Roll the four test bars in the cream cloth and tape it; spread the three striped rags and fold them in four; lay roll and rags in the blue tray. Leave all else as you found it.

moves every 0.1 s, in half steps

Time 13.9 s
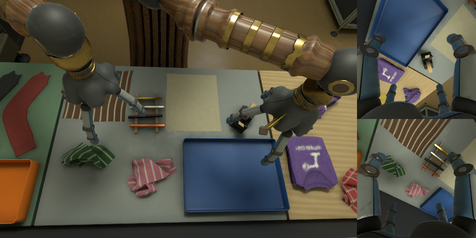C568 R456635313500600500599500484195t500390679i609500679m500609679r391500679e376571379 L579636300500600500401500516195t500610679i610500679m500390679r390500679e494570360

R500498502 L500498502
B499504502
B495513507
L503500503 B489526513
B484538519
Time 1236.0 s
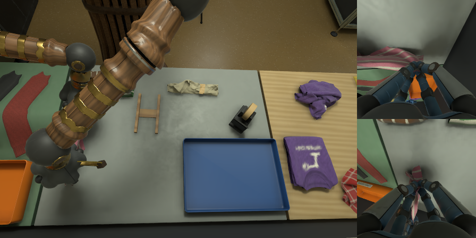C568 R419681321471592472574502432000t500494681i514503682m503513679r490501682e342584348 L420672267469595491569516430004t500511681i509501683m499487681r490497684e508561341

R519500501501500503500 L518506499500500504500
R522500500502500505500 L520508498500502504500
R524502499501500507500 L524510499502502505500
R524504499502502505500 L526510500502500505500
R526504500500502504500e540500493 L526510500501500507500
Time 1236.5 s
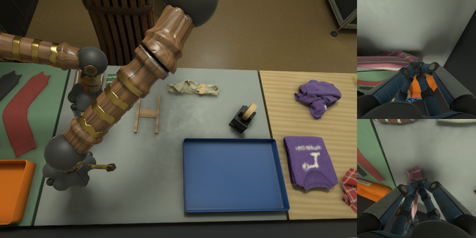C568 R425682321467591474573507432000t500494681i514503682m503513679r490501682e350585347 L425675266465594493568520430004t500511681i509501683m499487681r490497684e513565343

R525502502500500504500 L526512500501500507500
R523502501502500505500 L524512499502500505500
R522504500502500505500 L522512500502502505500
R522504500502502505500 L522512500e506522507
R523506503503502503500 L521512502501500503500e506518507
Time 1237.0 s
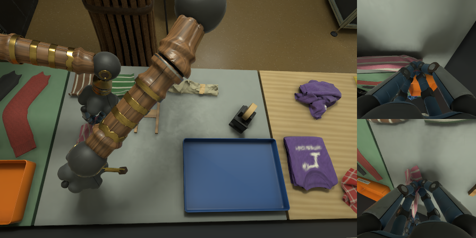C568 R431683320463590475572511432000t500494681i514503682m503513679r490501682e360586345 L431679266461592495566525429004t500511681i509501683m499487681r490497684e518571345

R523506503503502503500 L521512502501500503500e504520506
R521506502503500503500 L523512503500500504500e505524504
R522508500503500503500 L523512503500500504500
R521508502504502502500 L523514503501502503500
R519508501504502502500 L519512501501502503500
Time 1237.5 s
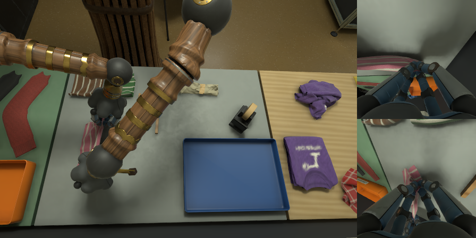C568 R438686320460589480571516431000t500494681i514503682m503513679r489501682e368588345 L438683266458591496565528429004t500511681i509501683m499487681r490497684e522575346

R517508501503502503500 L516510502501500503500
R513506501 L512508503501500503500
R509504504 L508504501
R504500502500500500500 L504502502
hold
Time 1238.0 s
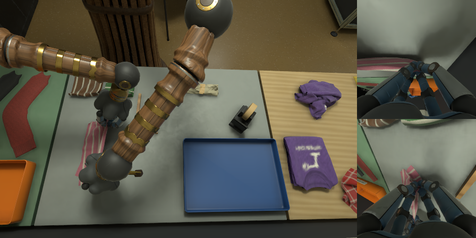C568 R441688320458589482570519431000t500494681i514503682m503513679r489501682e373590346 L441685266456590497564529429004t500511681i509501683m499487681r490497684e524578348

L498498504
hold
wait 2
R497498503
R495498502
hold
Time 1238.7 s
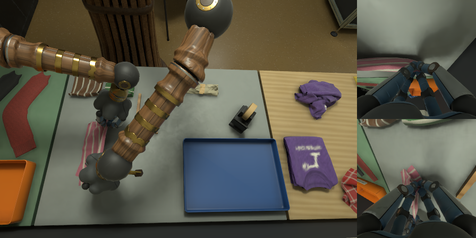C568 R441687320458589482570519431000t500493681i514503682m503513679r489501682e373590346 L441685266456590497564529429004t500511681i509501683m499487681r490497684e524578348

hold
hold
R504502502502502501500 L503502503
R508506501504502500500 L507506503
R514508502504502500500 L514512502
R517508501505502498500 L517514501501500498500
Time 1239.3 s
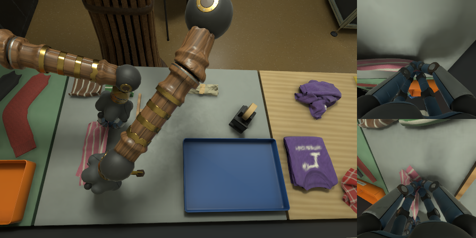C568 R443689320458589484569520430000t500493681i514503682m503513679r489501682e375591346 L443687266456590497565529429004t500511681i509501683m499487681r490497684e524579348

R519510501505502498500e525504502 L518516503
R519512501505502498500 L518514503503502499500
R519510501505502498500 L519516501
R516508502505504498500 L516514502
R513506501504502500500 L514512504501500498500e486508498
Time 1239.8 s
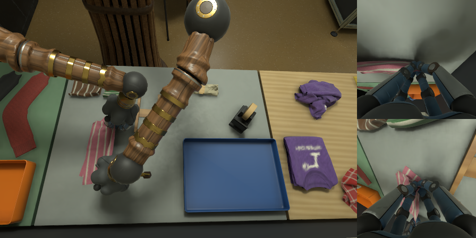C568 R448692320459591491567523430000t500493681i514503682m503513679r489501682e381592347 L448692266457590499564530429004t500511681i509501683m499487681r490497684e524583349

R508504501503500499500 L510506502
R504502502
hold
hold
hold
